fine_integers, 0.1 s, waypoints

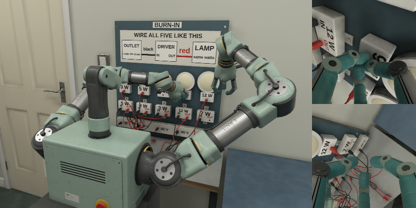R 502 -328 374, 56 1 -83, -83 -2 -56, 23, tips 0 -19 147, 17 10 146, -17 10 147. L 648 -116 290, 83 -25 -49, 53 62 58, 0, tips 0 1 141, 10 6 142, -1 -10 143. Base. Camera -505 -367 583, 91 32 -28, 34 -94 2
50184,-32805,37355,-19051,18652,-5714,2288,0,-1931,14669,1687,974,14615,-1683,991,14655,64821,-11601,28962,10290,18224,2653,0,0,123,14112,986,614,14239,-72,-985,14325,0,0,0

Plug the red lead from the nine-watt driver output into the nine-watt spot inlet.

50253,-32812,37323,-19031,18632,-5754,2258,0,-1840,14581,1719,984,14628,-1613,922,14588,65246,-11506,28789,10382,18197,2686,596,0,1023,14612,1051,-427,14727,-911,-622,14692,28,0,6
